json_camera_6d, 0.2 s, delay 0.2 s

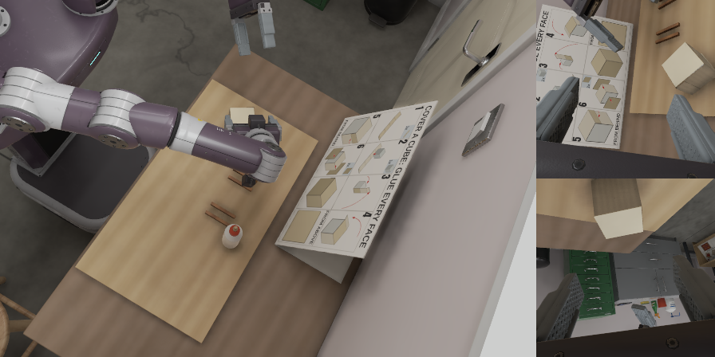R -43 -130 1071, -18 -44 88, -98 2 -19, 90. L -28 -307 1074, 17 97 18, -60 -4 80, 88. Base. Camera 1136, 16 -32 -93
{"right": {"position": [-0.043, -0.130, 1.071], "rotation": [-0.067, 0.896, 0.439, -0.982, 0.019, -0.189], "gripper": 0.090}, "left": {"position": [-0.028, -0.307, 1.074], "rotation": [-0.782, 0.250, -0.571, -0.599, -0.045, 0.800], "gripper": 0.088}, "base": [0.000, 0.000, 0.000]}

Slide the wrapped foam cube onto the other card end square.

{"right": {"position": [-0.042, -0.132, 1.065], "rotation": [-0.067, 0.895, 0.442, -0.981, 0.021, -0.192], "gripper": 0.090}, "left": {"position": [-0.027, -0.306, 1.074], "rotation": [-0.782, 0.249, -0.571, -0.599, -0.045, 0.800], "gripper": 0.088}, "base": [0.000, 0.000, 0.000]}
